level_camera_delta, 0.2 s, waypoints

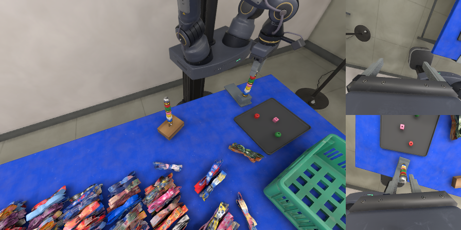R 296 420 512, 0 100 0, -72 0 -69, 32. L 746 284 782, 0 100 0, -86 0 -51, 110. Base. Camera 607, -6 80 59, 100 8 0

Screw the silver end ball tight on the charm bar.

R500501500500500500480 L500500500500500500500 B500500500
